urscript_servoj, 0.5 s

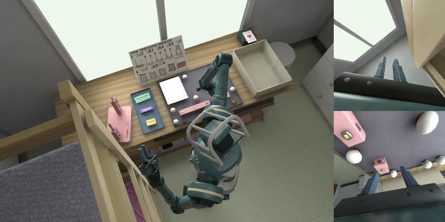R joints -8 115 -61 117 76 -52 -3, 72 -574 95, -48 -29 -83, 48 -88 3, 60. L joints 21 10 -9 138 66 -24 114, 395 90 567, 44 -57 69, 24 82 53, 20. Torso joints 423. Base. Camera 126 387 1800, 15 -39 -91, -97 -23 -6
servoj([-0.1365, 2.0117, -1.0633, 2.0424, 1.3300, -0.9101, -0.0579]) # right
rq_move(115) # right
servoj([0.3678, 0.1731, -0.1620, 2.4164, 1.1473, -0.4178, 1.9896]) # left
rq_move(208) # left
set_torso([0.423])
set_base([0.000, 0.000, 0.0000])

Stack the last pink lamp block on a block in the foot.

servoj([-0.2343, 1.8975, -1.0598, 2.0517, 1.2010, -1.0714, 0.0624]) # right
set_base([0.000, 0.000, -0.0004])
